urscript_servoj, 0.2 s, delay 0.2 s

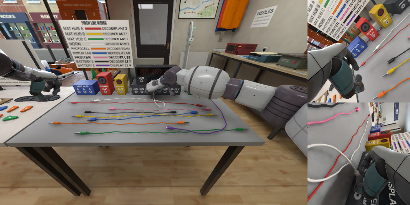R joints 123 32 -88 83 81 -38 -49, 960 2 32, 66 -2 -75, 3 100 -1, 0, tips 25 44 133, 27 72 135, 9 56 78. L joints 146 83 -95 117 63 -74 32, 700 496 150, 10 26 -96, -100 1 -10, 5, tips 24 -40 133, 26 -77 135, 9 -54 93. Torso joints 278. Base. Head 0 33. Camera 267 0 397, 84 0 -55, 0 -100 0
servoj([2.1482, 0.5539, -1.5305, 1.4539, 1.4210, -0.6566, -0.8489]) # right
rq_move(255) # right
set_thumb([0.025, 0.044, 0.133]) # right
set_index([0.027, 0.072, 0.135]) # right
set_middle([0.009, 0.056, 0.078]) # right
servoj([2.5442, 1.4425, -1.6606, 2.0507, 1.0995, -1.2878, 0.5655]) # left
rq_move(244) # left
set_thumb([0.024, -0.040, 0.133]) # left
set_index([0.026, -0.077, 0.135]) # left
set_middle([0.009, -0.054, 0.093]) # left
set_torso([0.278])
set_base([0.000, 0.000, 0.0000])
set_head([0.0000, 0.5774])

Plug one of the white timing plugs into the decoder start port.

servoj([2.1469, 0.5523, -1.5302, 1.4483, 1.4231, -0.6559, -0.8534]) # right
set_thumb([0.025, 0.051, 0.129]) # right
set_index([0.029, 0.066, 0.131]) # right
servoj([2.5436, 1.4414, -1.6610, 2.0494, 1.0996, -1.2871, 0.5655]) # left
rq_move(243) # left
set_thumb([0.024, -0.039, 0.133]) # left
set_index([0.027, -0.077, 0.136]) # left
